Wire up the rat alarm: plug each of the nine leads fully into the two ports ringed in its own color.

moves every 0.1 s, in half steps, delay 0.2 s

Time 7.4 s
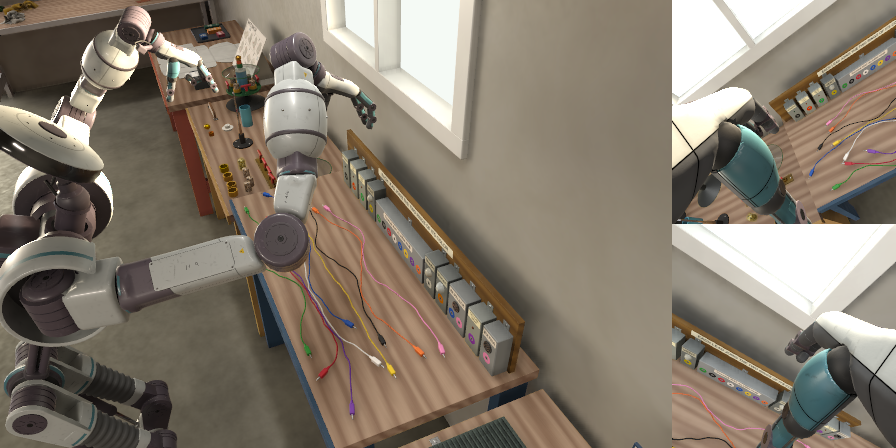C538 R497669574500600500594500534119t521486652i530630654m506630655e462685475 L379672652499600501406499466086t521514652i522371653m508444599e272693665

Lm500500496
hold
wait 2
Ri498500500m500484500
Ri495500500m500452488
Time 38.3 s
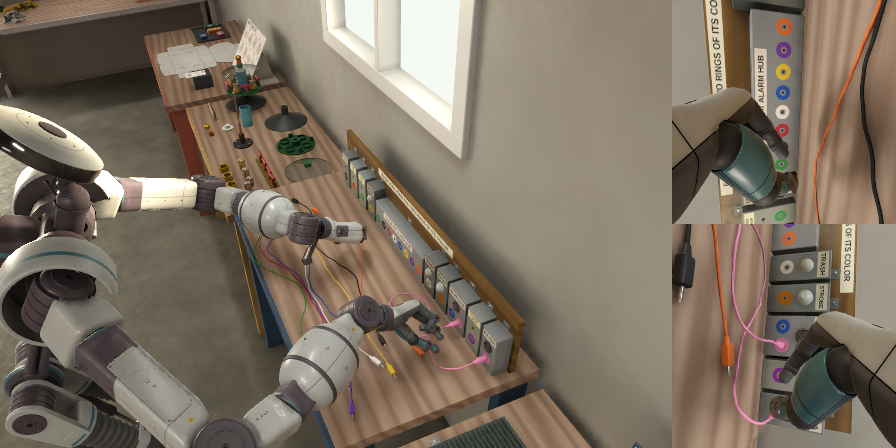C538 R548779482570563468544497590010t522537653i524580655m509554593e435736383 L497778600508563577400504507010t521463653i523420655m509446593e377753631

R488508517500526500500 L455502595500464500500e474496521
R486512518500526500500 L454504596500464500500e474496521
R488510517498526500500 L454500596500466502500e476494520
R489512515498526500500 L454502596500466502500e476494520
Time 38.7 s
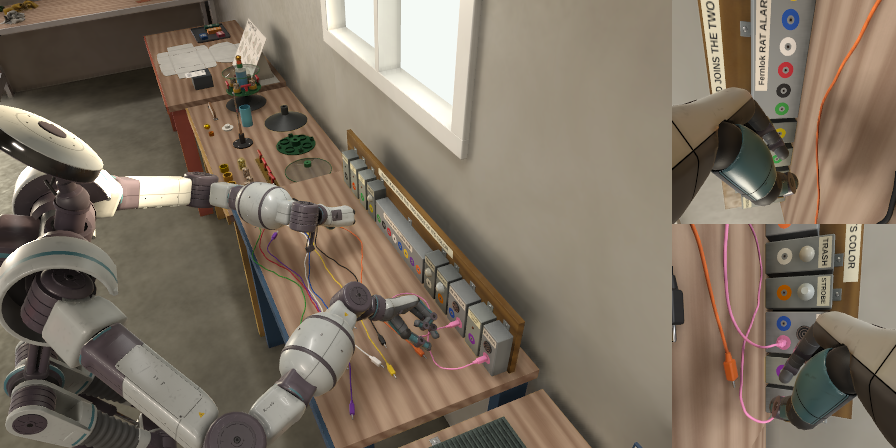C538 R545781485563563455560497580010t522537653i524580655m509554593e438742391 L486779620488563576402504481010t521463653i523420655m509446593e371752636

R489514515498526500500 L454504598500466502500e478496520
R489516515498526500500 L455514593502468501500e477498516
R488518517500524500500 L459526586502472500500e476502512
R488520517500516500500 L469530565500480500500e480504509
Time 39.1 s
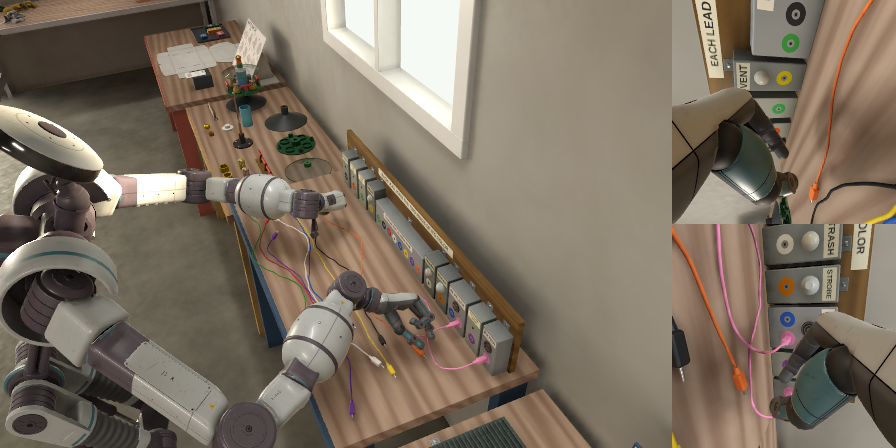C538 R542783487553563443575497566010t522537653i524580655m509554593e441747400 L475779641468564570410503457010t521463653i523420655m509446593e365751641

R487522515498508500500 L478530543500488500500
R492512508 L488516519500494500500
R496504501
hold
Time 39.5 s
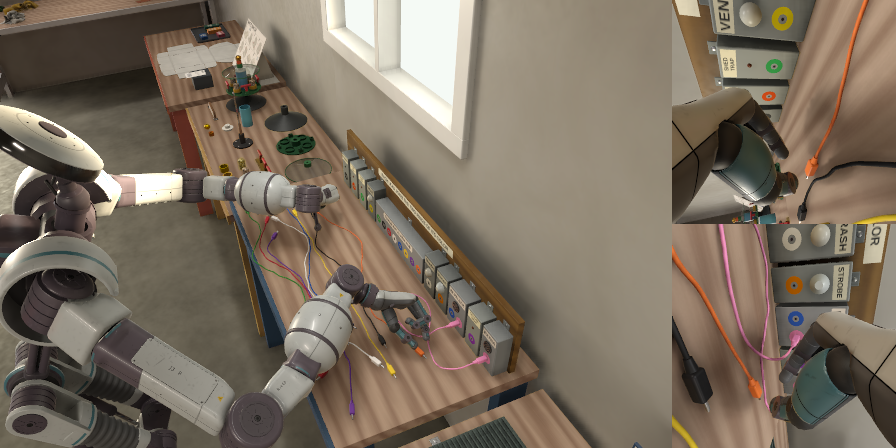C538 R539787491545563437583498556010t522537653i524580655m509554593e442751408 L468786656457564564418503443010t521463653i523420655m509446593e361752643

hold
R500500502
Re490522509
Re479544515
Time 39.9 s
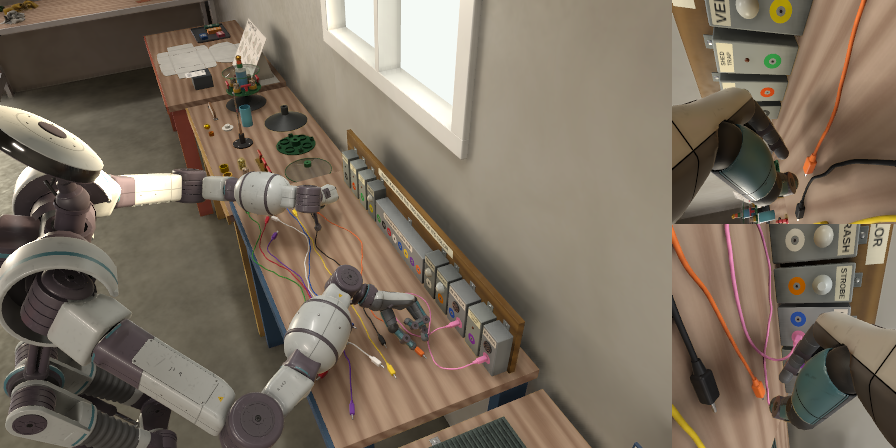C538 R539788491545563437583498556010t522537653i524580655m509554593e442752408 L467786656457564564419503442010t521463653i523420655m509446593e360752643

Re474554519
Re472554521
Re471554526
Re470552528
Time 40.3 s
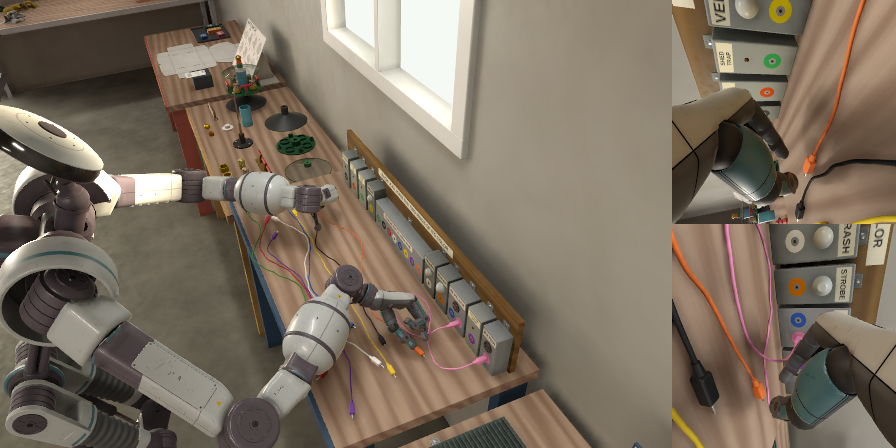C538 R539788491545563437583498556010t522537653i524580655m509554593e439759411 L467786657457564564419503442010t521463653i523420655m509446593e360752643

Re470552530
R500500500e479536522
R500502498e490516509
hold
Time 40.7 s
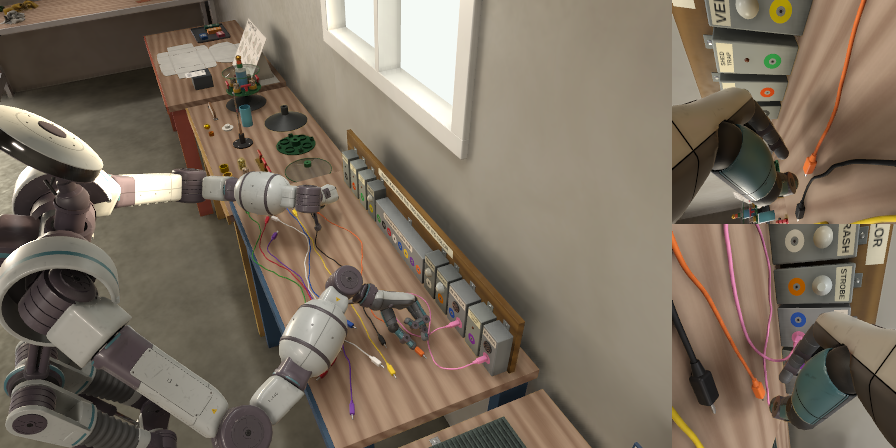C538 R539788491545563437583498556010t522537653i524580655m509554593e432771417 L467786657457564564419503442010t521463653i523420655m509446593e360752643

hold
hold
hold
R500504500 L503512503502502500500
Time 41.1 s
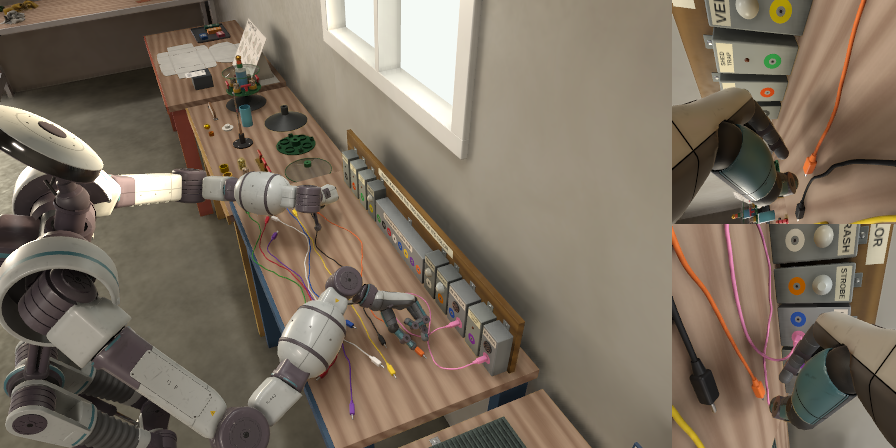C538 R539788491545563437583498556010t522537653i524580655m509554593e431773418 L467786656457564564419503442010t521463653i523420655m509446593e360752643

R500510500500498500500 L503522505502504501500
R500516500 L501528504
R500514498500496500500 L500524502
R500514500 L500520500
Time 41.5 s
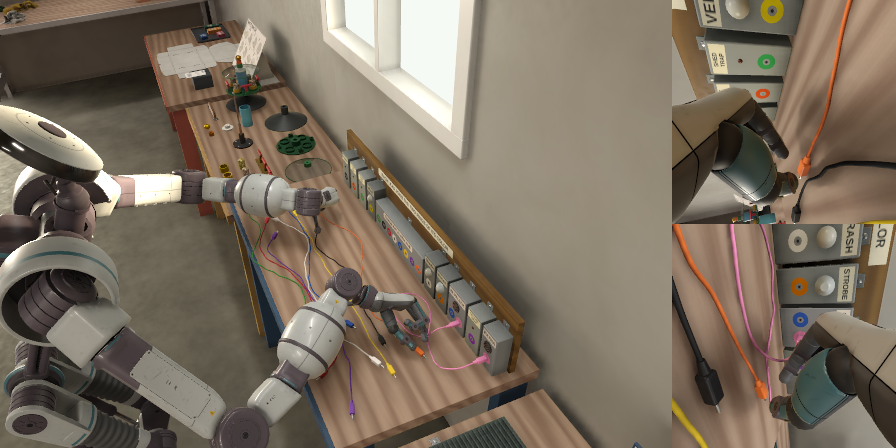C538 R539789491546563437582498557010t522537653i524580655m509554593e431773418 L468789657457563565418503443010t521463653i523420655m509446593e360753643

R500514500500496498500 L502512500
R500516500 L505506503
R500514498 L510504506
R500512500 L512502507
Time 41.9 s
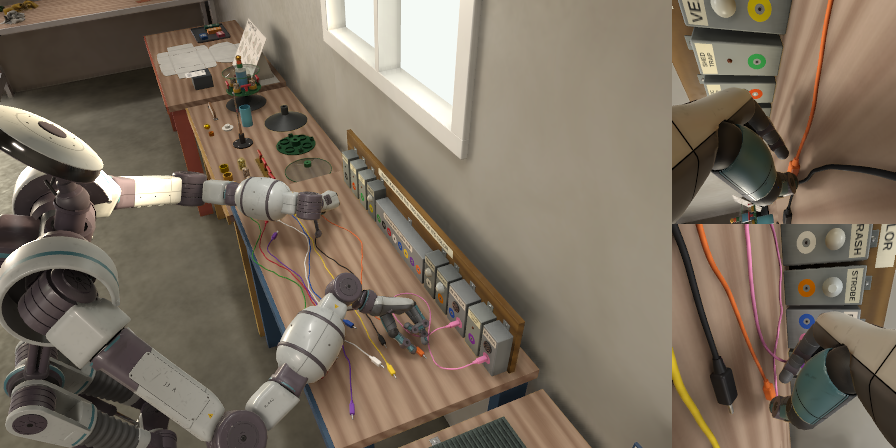C538 R539792491548562438581497559010t522537653i524580655m509554593e429774416 L468793657457563565418503443010t521463653i523420655m509446593e360755642

R500512502 L512502507
R500510502 L512500507
R500508500 L510502508
R500506500 L506506507t501499500
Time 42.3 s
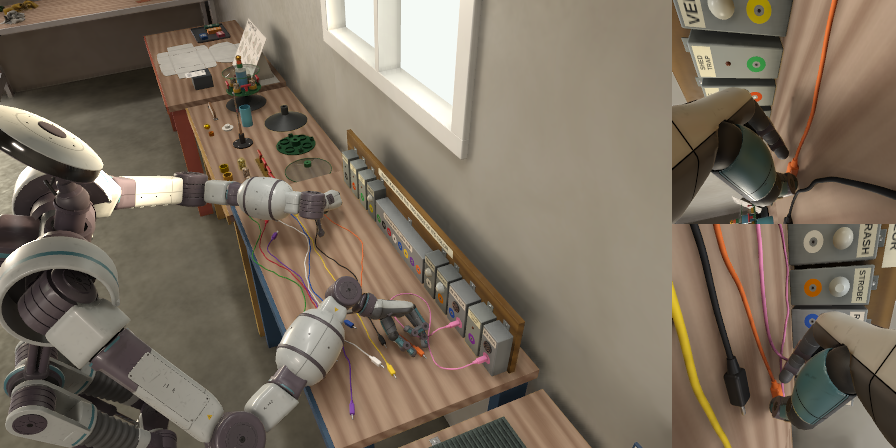C538 R539795491548562438580497559010t522537653i524580655m509554593e429775416 L470793659457563565418503443010t521464653i523420655m509446593e361754641

R500504500 L503508503
L502506500
L500504500
hold
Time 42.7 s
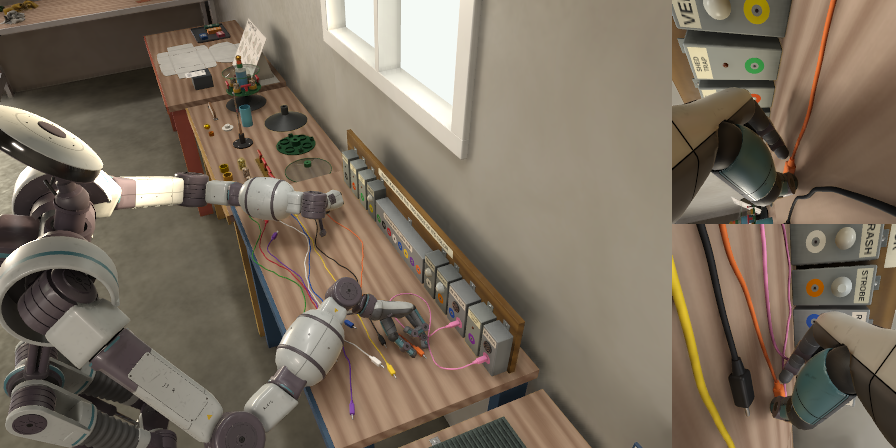C538 R539796491548562438580497559010t521537653i523580655m509554593e428775416 L471794660457563565418503443010t521464653i523420655m509446593e362755640

Li500501500
R500504500t500501500i500498500 Lt501498500i500502500
Rt500504500i500495500 L500504500t501495500i501505500
R500506500 L498506499498498500500i501506500
Rt500504500i501493499 Lt501495500i501507500
R501506498500500502500t500504500i501492499 L498506499t500495500i501508499
Rt500504500i501492499 Li501510499
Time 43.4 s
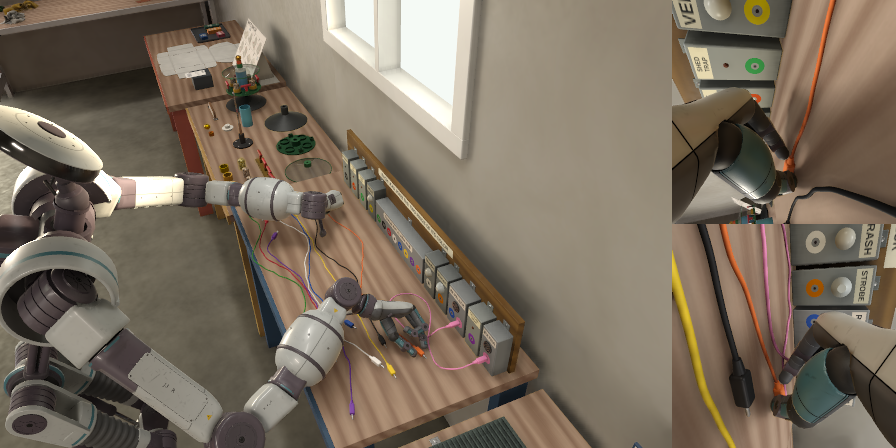C538 R539796491548562438580497559006t521540653i523579656m509554593e428775416 L471794660457563565418503443006t521460653i523421656m509446593e362755640

Rt500504500i501492499 Lt500496500i501510499
Rt500504500i501491499 Lt500496500i501510499
R500506500t500499500i501494499 Lt500497499i501508498
R500500500t501505498i502490497m500500499 L498500500t501492497i502513495m500500497
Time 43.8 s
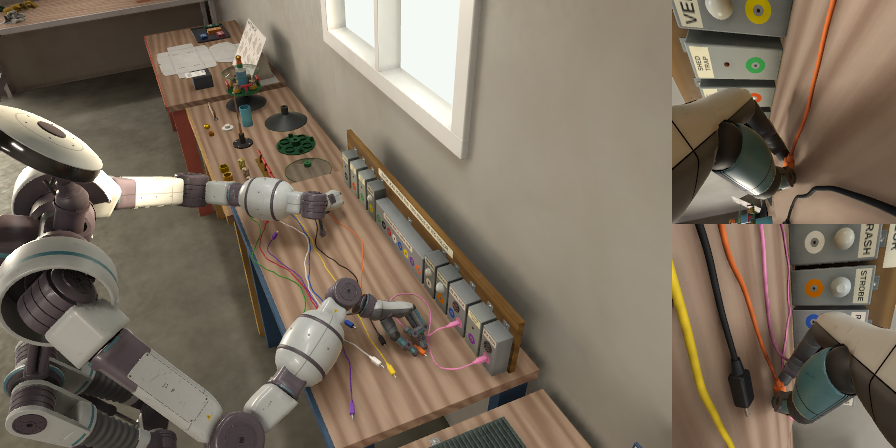C538 R539796491548562439580497560001t521543653i523576656m509554593e428775416 L471794660457563565418504443001t521456653i523424656m509446593e362755640

R500490498t502512497i503484495m500500496 L498490500t502487495i503518493m500501496
R500476498t502517495i503482494 L500476500t502485495e502484510
R502464500t501512497i502487496m500500496 L500464500t502488497i502510497m500500496
R500474500t501508498i501491497m500500496 L500474500t501493498i501506498m500500496
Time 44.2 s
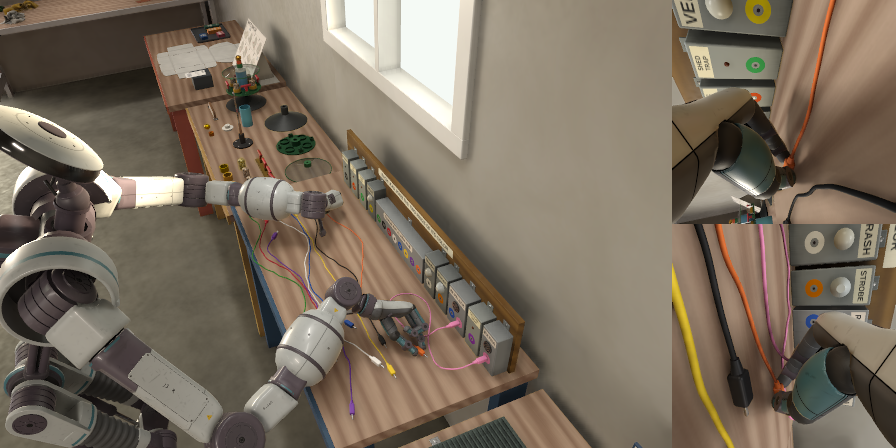C538 R539795491548563438580497560000t521543653i524572655m509554592e428775416 L471793659457563565418503443000t521456653i524429655m509446591e362755640

Rm500500496 Lt502492498m500500496
Rm500500496 Li501507498m500500496
Rm500500496 L500500500t502493498i501508498m500500496
hold
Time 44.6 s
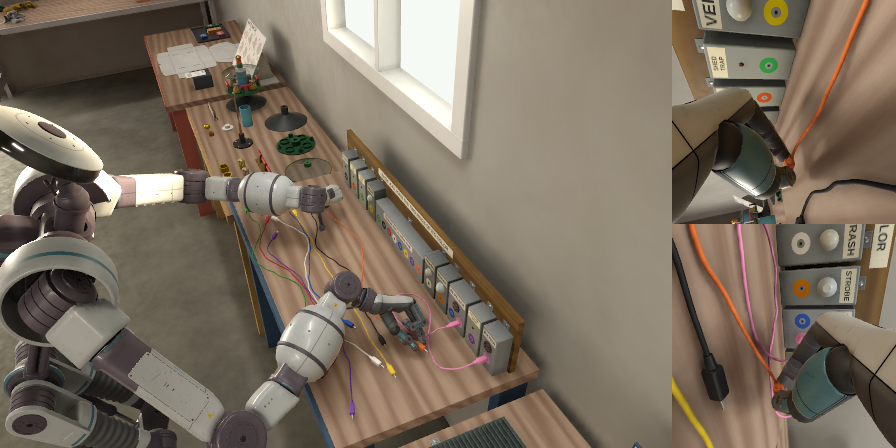C538 R539790491548563438580497559000t521544654i524572655m509554586e430774416 L471788659457563565418503443000t521456653i524428655m509446586e363752642

R500498500m500500497 L500496498m500499497
R499486504500492500500 L505476488500510500500
R500474508500484500500m500501498 L514454474500520500500
R499468506500478500500m500501498e506476468 L523454449500528500500
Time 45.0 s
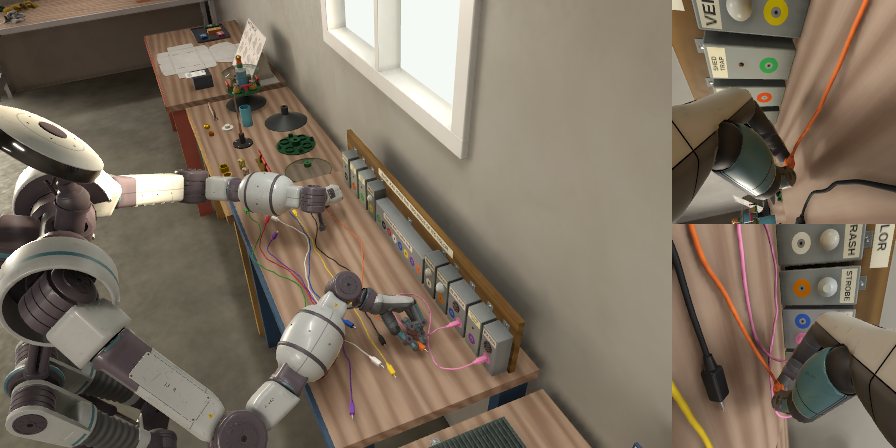C538 R539790491548563438580497559000t521544654i524572655m509554582e430774416 L471788659457563565418503443000t521456653i524428656m509446582e363752642

R499472506500476500500e505474462 L531470426500534500500
R500476510500474500500t501510497i501489497 L537488417500536500500
R499480515500472502500t501511497i502488497 L537498415500536500500t502491497i502509497m500499499e507500496
R497484521500472502500t501513496i502487496 L537504415500538500500t502490497i502511497m500499498e507500496
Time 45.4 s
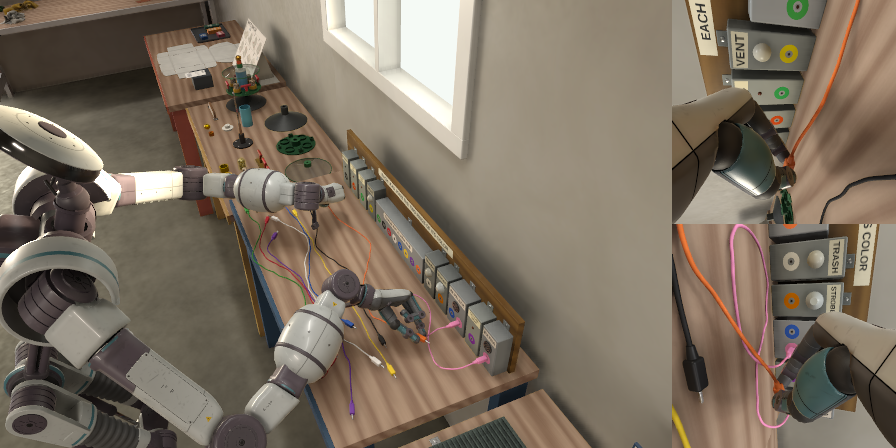C538 R539784493556562446571498571000t521544654i524572655m509555580e431769410 L476779649471563572408503460000t521456653i524428656m509445581e362750643

R496488524502474500500t502514496i503485495 L537502417500538500500t502488496i502512496e507502494
R496492526502474500500t502512496i502487495m500501499 L537502415498538500500t502487496i501513496e508504492
R496494526500472500500t502514496i502486495 L537500415498538500500t503486496i502515495e511502493
R496496526500472502500t502515495i502484494m500500499 L537502415498538500500t502485495e511500493
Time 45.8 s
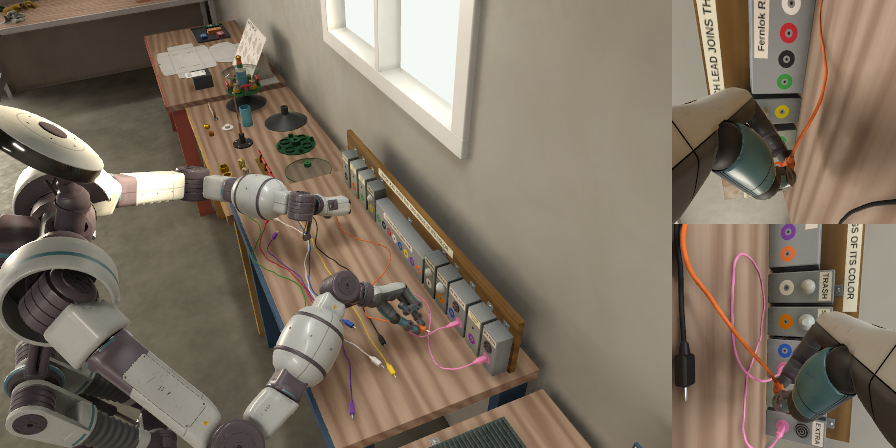C538 R539780498566563458555498583000t520544653i524571656m509555579e431765404 L485779631492562578401503487000t521456653i525428656m509444579e364750642

R496500526500472502500t503516495 L538502419498538500500e513500493
R496498526502472500500 L538500419498538499500e513498493
R494502526502474500500 L537502417498538499500e514500490
R496500526500474500500 L538500419500538500500e516496490
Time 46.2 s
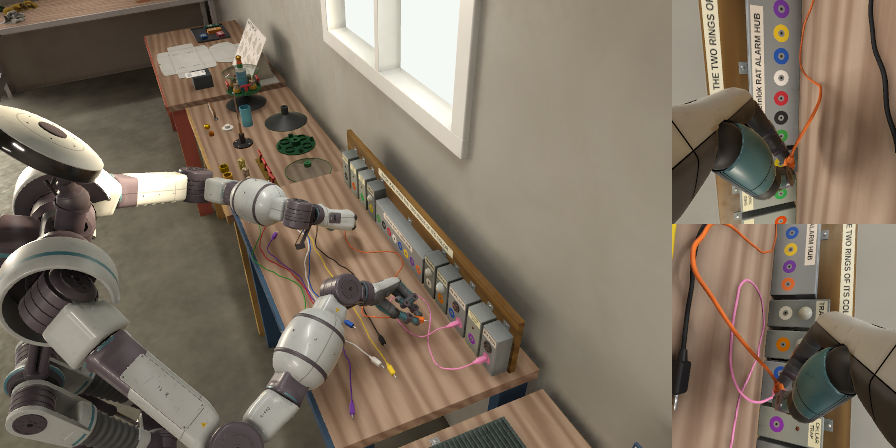C538 R539779504573563472537498593000t520544653i524571655m509556578e432761400 L494779612514562577401502516000t521455653i524428656m509444579e367750640

R498500527500472502500 L538502419500538500500e518494489
R498502527500472502500 L540504418498538500500t503486496e520494491
R500504527500472502500 L540502420498538500500e522492490
R502506526500472502500 L538500421498538500500e522490490
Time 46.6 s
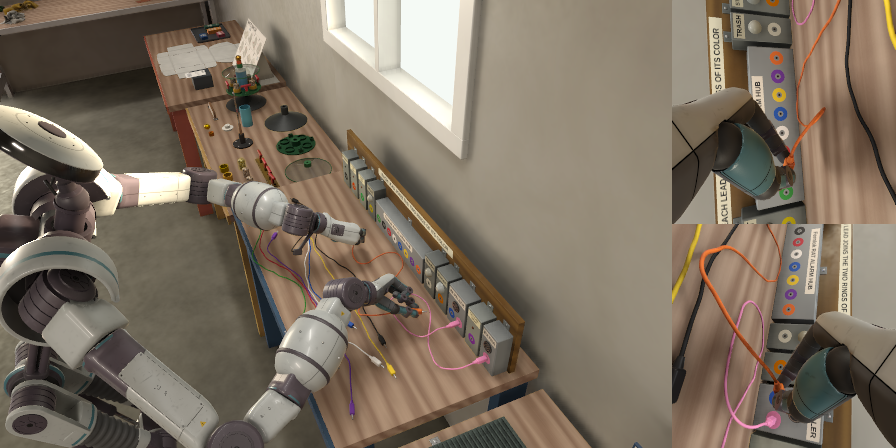C538 R538779511577563488518498598000t521544653i524571655m509556578e434757398 L503779594535562570410502543000t521455653i524428656m509444579e371750638

R508504525502472500500 L538500421498540499500e526486487
R510510522500472502500 L540502420498540499500e530482487
R515512519500474502500 L541500422498538500500
R520514516500474502500 L543502424498538500500
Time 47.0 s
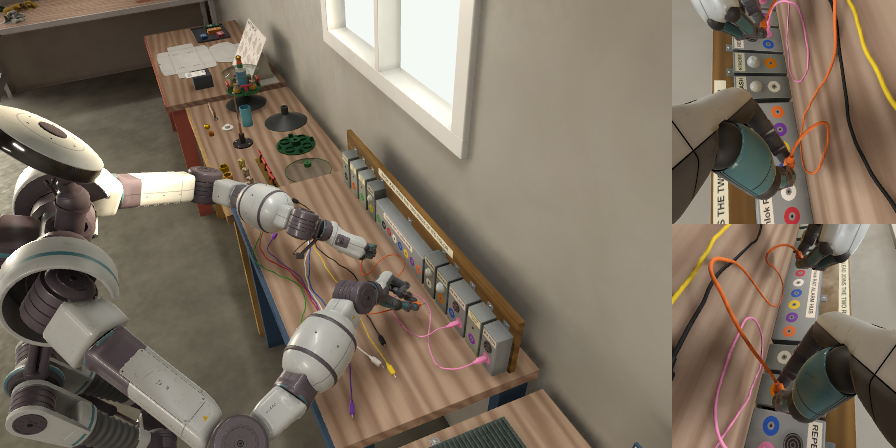C538 R538780518578563504497498600000t521544653i524571655m509556578e437751396 L512779575553562557425502567000t521455653i524428656m509444579e377747635

R524516513500472500500t502514496i502486495 L548506428498538500500
R527516508500472500500t503515496i503484495 L560514452498538500500
R529518507500474502500t502514496i502486495 L570522477498536500500
R527518510500484502500t502512496i502487496 L565524503498526500500
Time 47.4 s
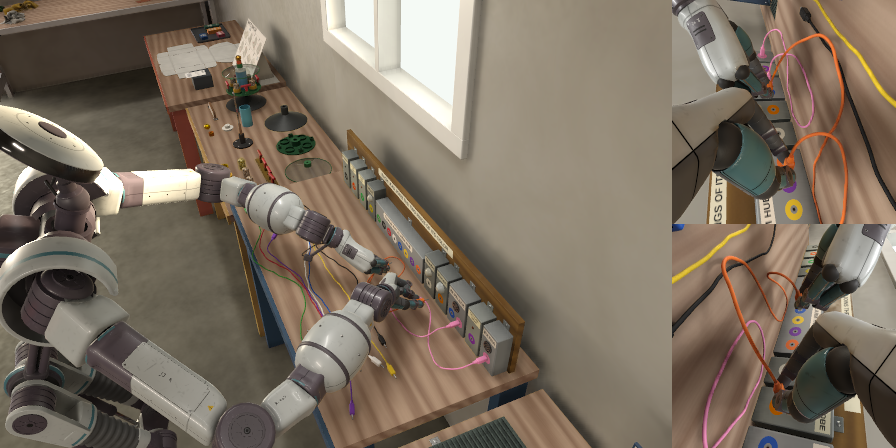C538 R542783522575563519477498597000t520544653i524571655m509556578e441744398 L522780558567562540447502585000t521455653i524428656m509444579e385742630

R523518511500492500500t502508498i501491498 L549520517498514500500
R514510507 L526512514
Rm500500501 L508502506
Lt504488496i502513496
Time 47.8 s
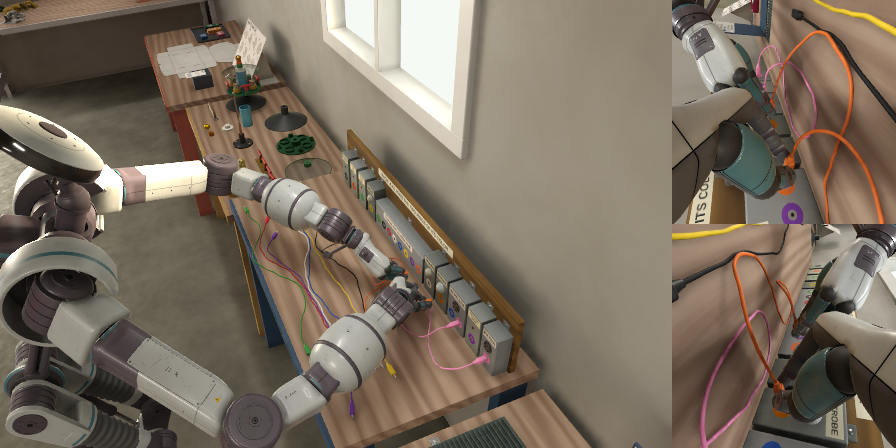C538 R548787524572563529465498594000t521544653i524572656m509556578e444745404 L535785555573563527464502593000t521455653i524428656m509444579e394732627

Lt503492498i501508498
Lt503493498i501507498
hold
Lm500500501
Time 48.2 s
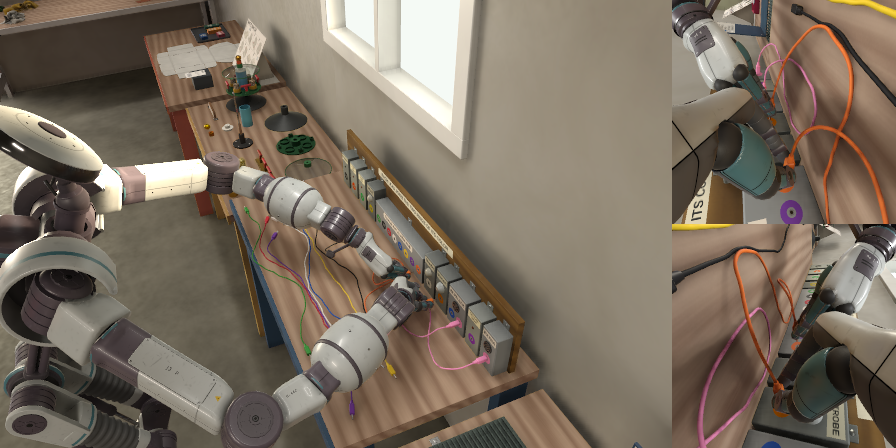C538 R548787524572563529465498593000t521543654i524572656m509556579e444745405 L536785555573563526465502594000t522456653i524428656m509444579e395731626

L502500501
hold
hold
hold
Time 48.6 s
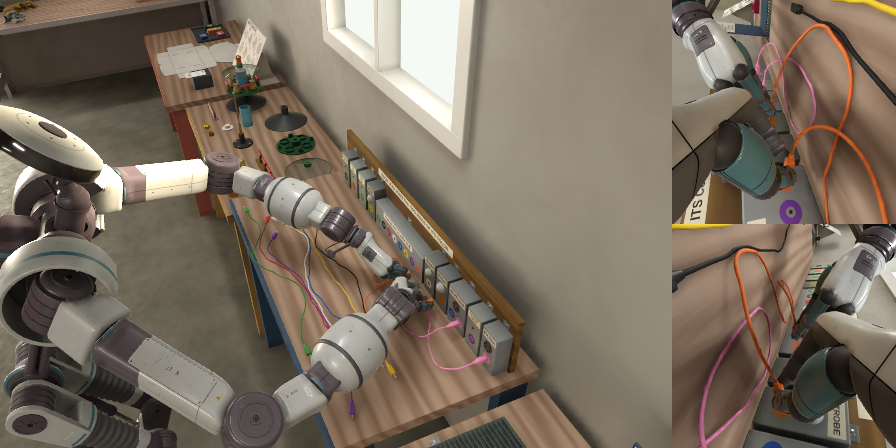C538 R548787524572563529465498593000t521543654i524572656m509556579e444745405 L537785556573563526465502594000t522456653i524427656m509444579e395731626

R504498501500504502500 L503500503501504498500
R509498502500506502500 L506498507501508496500
R509498502 L508496508499506496500
R507500502500502500500 L507500504
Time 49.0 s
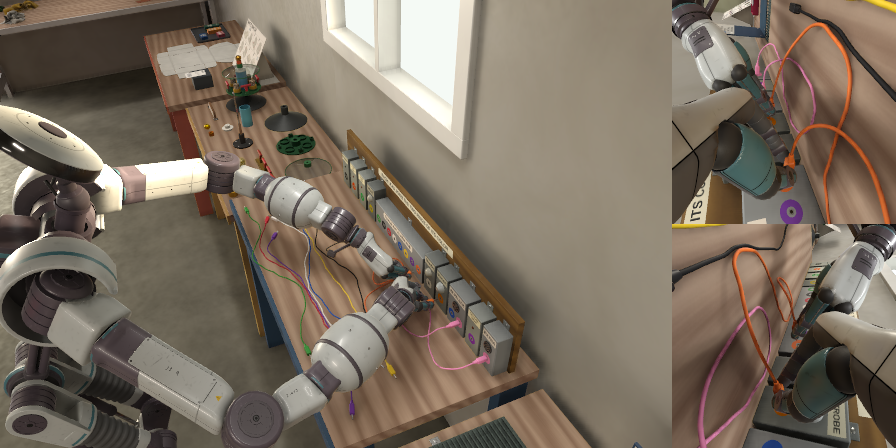C538 R549787524572564527466497594000t521543654i524572656m509556579e444745405 L537785556574562525467502594000t522456653i524427656m509444580e395731626

R507500502 L506500501
R509498504 L509498502
R509500504 L509500504
R507502504 L509502504
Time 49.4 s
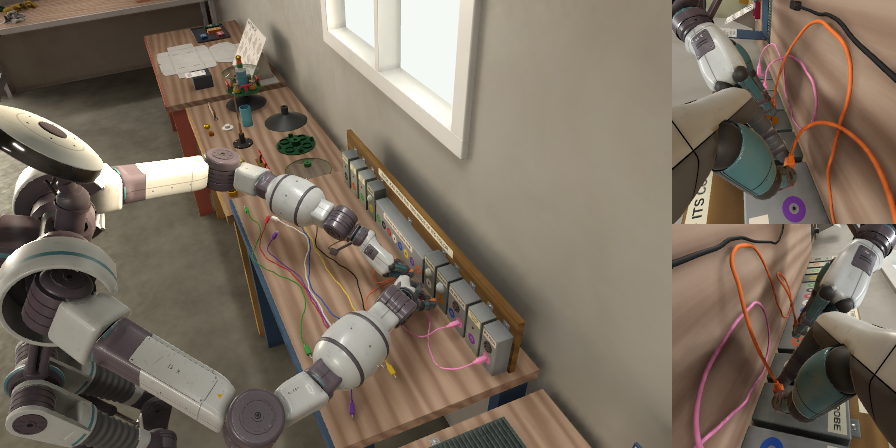C538 R551787525572564526468497595000t521543654i524572656m509556579e445745406 L539785557575561523468503595000t522456653i524427656m509444580e396728627

R505502503
Ri502490497
Rt501511497i502489496
Rt501512496i502487495
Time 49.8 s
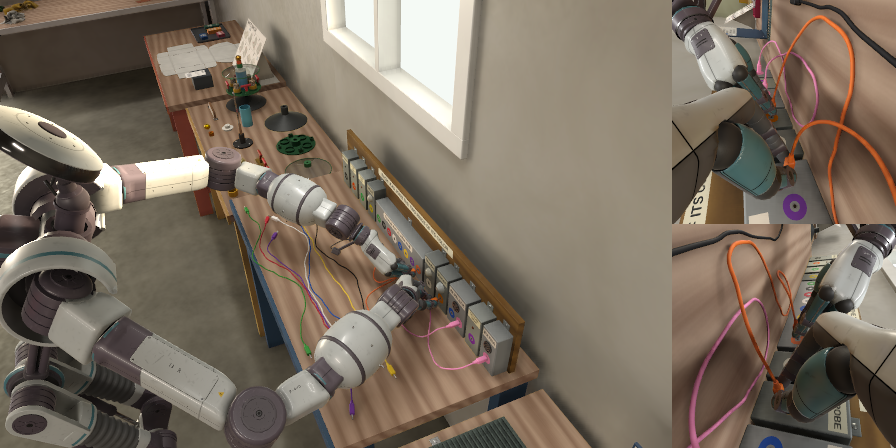C538 R552787525572564527468497595000t521543654i524572656m509556579e445745408 L540785557575561523469503595000t522456653i524427656m509444580e397727626

Rt501514496i502487495
Rt502518494i503482494 Lt502491498i501509497
R504500501t503528490i505473489m500500501 L505502503t502486496i502514495m500501501
R509500502t504534486i506467485 L507502504t502484495i502516495m500501500
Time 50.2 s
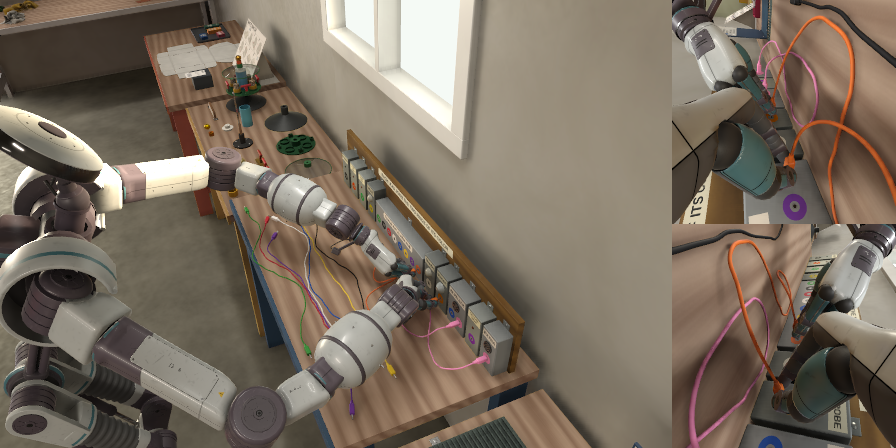C538 R552787525572564527468497595000t521544653i524571655m509556579e446745408 L540785557575561523468503595000t522456653i524427656m509444580e397727626

R514502505i506467484m500500499 L512502505m500500499
R516504506m500500499 L516504508t503481493i503519493
R518504506e508494515 L517506510t503478492i504522491
R520506505 L517506512t504476491i505526490
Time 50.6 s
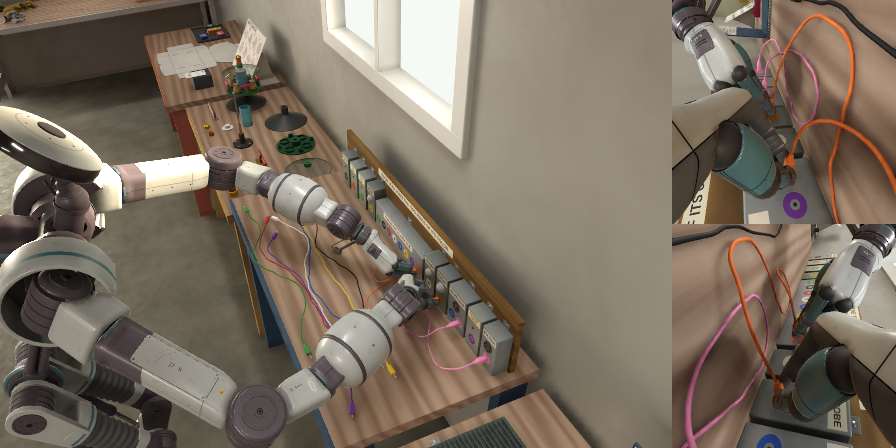C538 R553787526572564527467497595000t521545653i525571655m509556579e446745409 L542785558575561523469503595000t522455653i524428656m509444579e398726625

R522508507 L520508514t503473489i505528488
R522512507 L520512514t504470488i504532486
R520510505 L517514512t503471487i500535483
R522510505 L518512514t505472488i503535484
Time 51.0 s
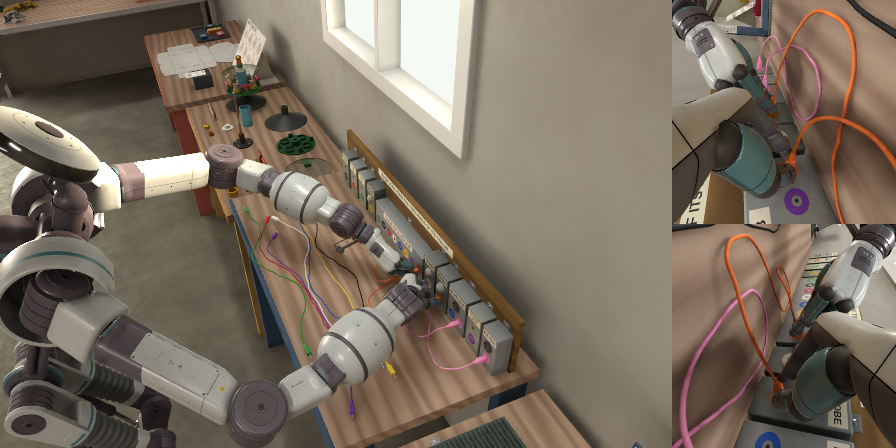C538 R555787526572564527467497594000t521545653i525571655m509556579e447745411 L543785559576561523469503595000t523452652i529427656m509444579e399724624

Lt504472488
R522512505
hold
hold
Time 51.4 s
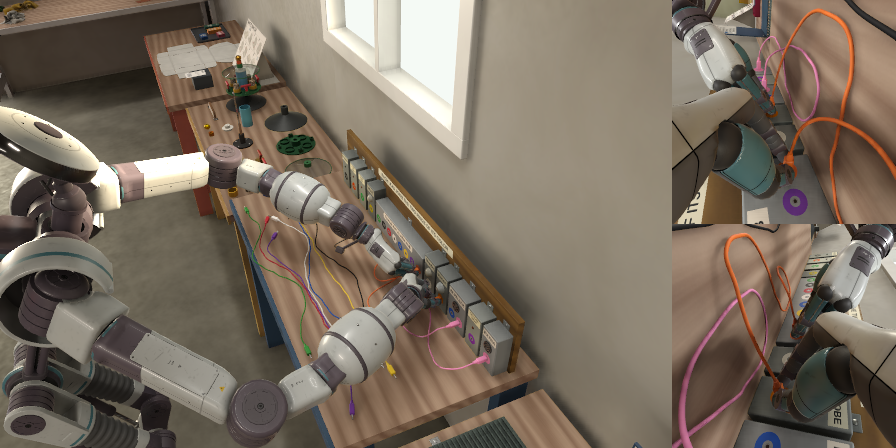C538 R555787526572564527467497594000t522545653i525571655m509556579e447745412 L543785559576562522469503595000t521453652i524427656m509444579e400723623

R517508504 L515508511
R511506501 L510506506
R506504501 L505504503
R502502501t503525490i504474489 L500502502t504478492i505527489
R500502502t501509497i501491497 L500502502t502492498i502510497
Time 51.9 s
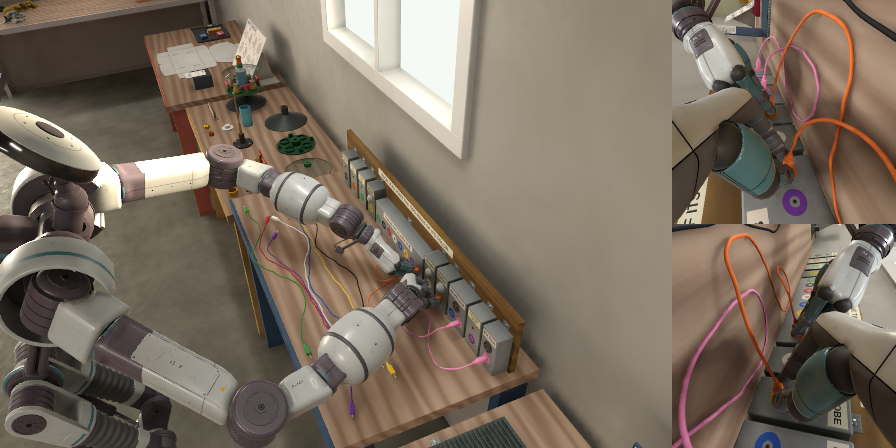C538 R555787526572564527467497595000t521545653i525571655m509556579e447745411 L543785559575562523469503595000t520453652i524427656m509444579e399724624

R500500502t501500500i501500500 L498502500t501500500i499500500
R500498500t501500500i501501500 L496502499t500501500i497499500
R498496500t501500500i501501500 L498498499
R493490498t501500500 L493490498t501501499i500500499
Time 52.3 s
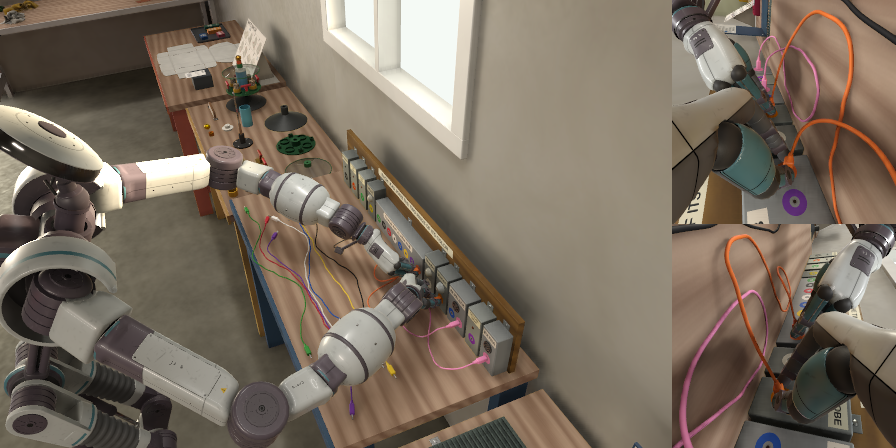C538 R554787526572564526468497595001t521543653i525572656m509556579e447745410 L543785559575561523468503595000t520454652i525425656m509444579e398725624

R486482495 L484482496t501500499
R475474490t500496499i500504499m500500501 L462472487t501503500i499497499
R464472486t500493499i499507499m500499506 L441468486500498500500t500507501i498494499m500501506e463516536
R454474482500506500500t499494500i498506500m500498509 L431476511500488500500t501507501i499495499m500500506e446536542
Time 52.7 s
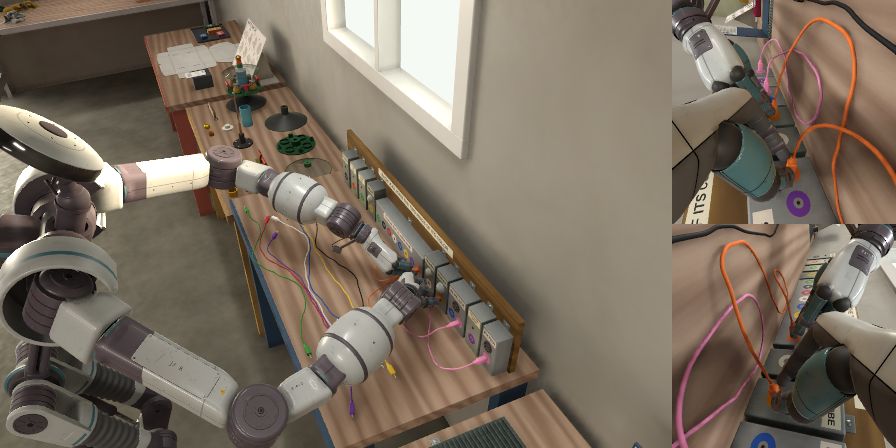C538 R552784526572564527468497595002t522543653i525573656m509556579e446744408 L540783558575561523468503595000t520455652i524424656m509444579e397726626

R452478479500512500500t500497500i498503500m500498509 L429484540500476500500i500498500m500501506e434552543
R461486483500518500500m500500507 L438494558500468500500t501503501i500501500m500503506
R473496490500524502500m500501505 L448500566500464500500m500502506
R482498494500526502500m500500503 L455502567500464500500
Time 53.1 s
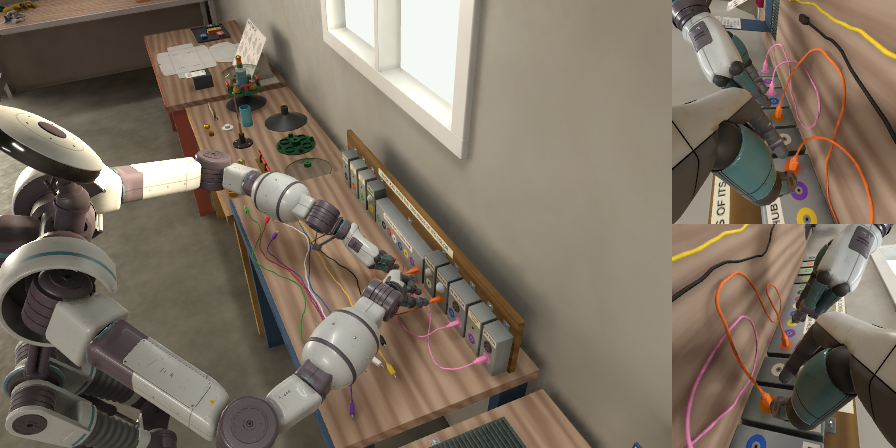C538 R543779521574564522474498597010t521536653i523580655m509553588e443740398 L525778562572561532457503590009t521462653i523419655m509445585e386733634

R484498494500528500500m500500502e489520497 L455502567500464500500m500500503
R482500492500528500500 L453502567500462500500m499499502
R482498492500528498500 L453502567500462500500e464522513
R482500492500528498500 L455502567502462500500m500499502
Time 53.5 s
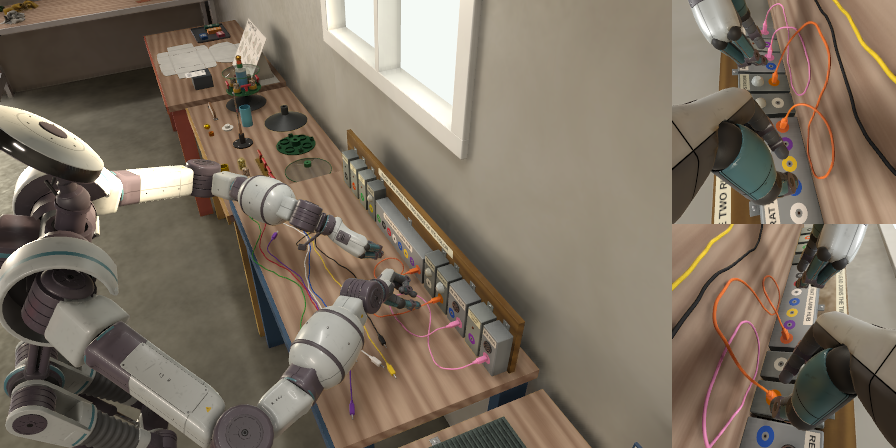C538 R539778519576564507494497600009t522537653i523579655m509554592e440743395 L514778578561562550435504576009t521463653i523420655m509447591e375743639

R484500492500528500500 L455502569502462500500m500499501
R484502492500528500500 L455504569500462502500
R484502492500528498500 L455504569500462502500e478508510
R482504494498528499500 L455504569500462502500e480504509
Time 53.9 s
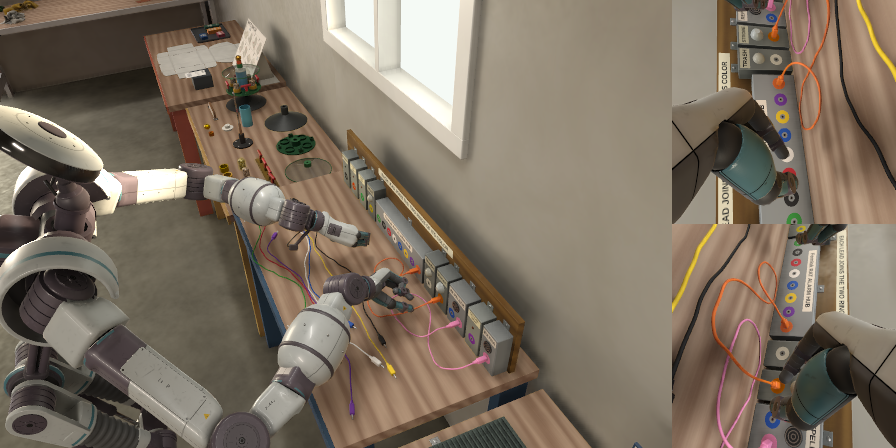C538 R535778516576564491514497599010t522537653i523579655m509554593e437750397 L503778594545562564416504555010t521463653i523420655m509446593e367748642

R484502492498528500500 L455504569500462502500e481506507
R484502492500528500500 L456502571502462501500e483506506
R485502491500530498500 L455504569502462501500e485506506
R484504492498528499500 L455504569500464502500e485504506
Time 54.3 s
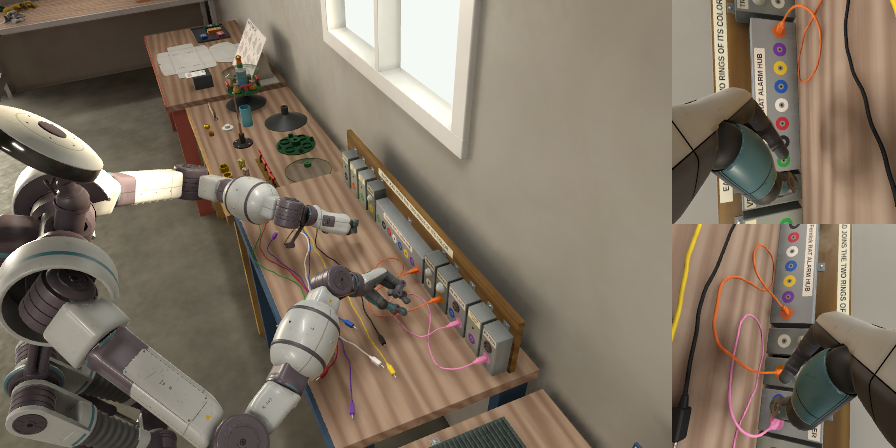C538 R531778514573564475534497594010t522537653i523579655m509554593e435757401 L493778609526563574405504530010t521463653i523420655m508446593e361749644

R484504494498528500500 L456502571500464502500e485502506
R484504494498528500500 L456502573500462500500e489502505
R484506494498528500500 L456504571500462502500e491502504
R484508492498528500500 L456504571500462502500e491500504
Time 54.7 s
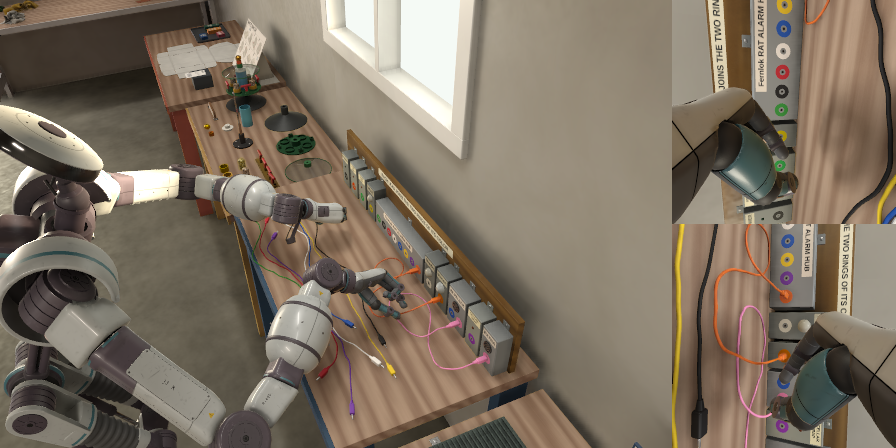C538 R527779511566564460554497584010t522537653i523579655m509554593e434763407 L482778625505563578400504503010t521463653i523420655m508446593e357750646

R485506491498528500500 L456502573500462502500e491498504
R486508493498528500500 L456504573500462502500e491498504
R486508493498528500500 L457504575500464502500e491498506
R486510493498528500500 L457502575500464502500e491498506
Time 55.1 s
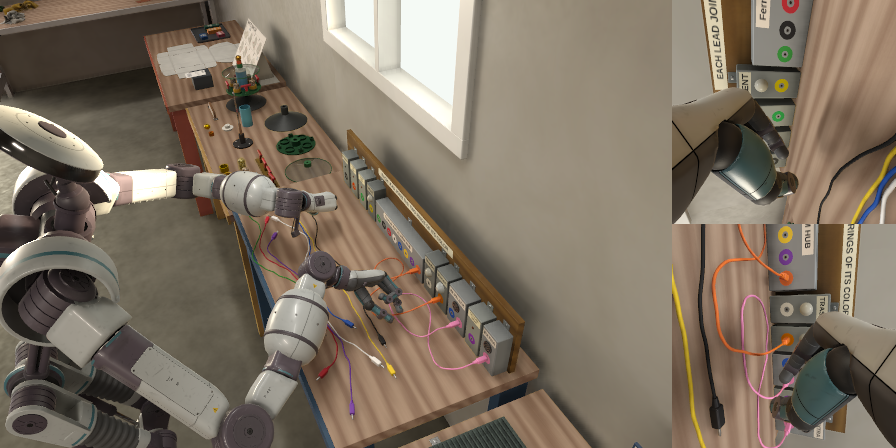C538 R524780508557563447570497571010t522537653i523579655m509554593e434767414 L471779640483563576403504475010t521463653i523420655m508446593e354750647

R488512493498528500500 L454504573500462502500e491498506
R488512495498528500500 L456502573500462500500e493496506
R488514495498528500500 L454506573500464502500e491498504
R488516493498528500500 L454516573500466502500e490500502
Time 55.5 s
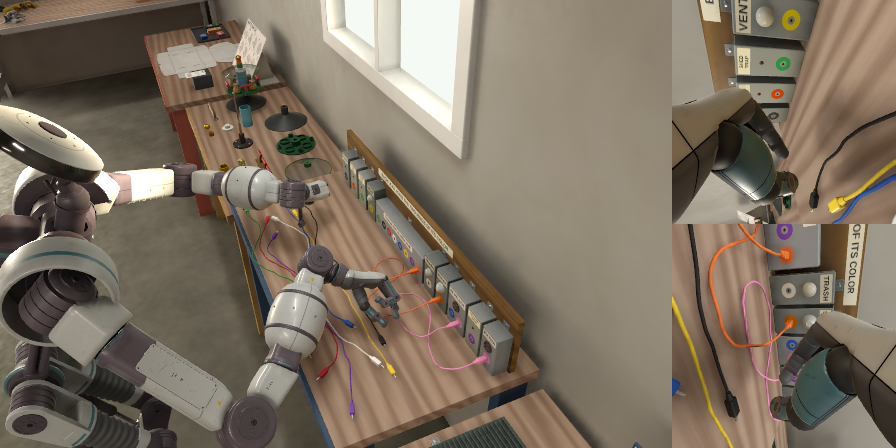C538 R521781506546563438582497557010t522537653i523579655m509554593e434771422 L461779654465563569412504452010t521463653i523420655m508446593e352749649

R488518493498526500500 L458526570500468500500e490502502
R485524489498518500500 L468532553500476500500
R485522489500508500500 L478526536500486502500
R489512490 L489516515
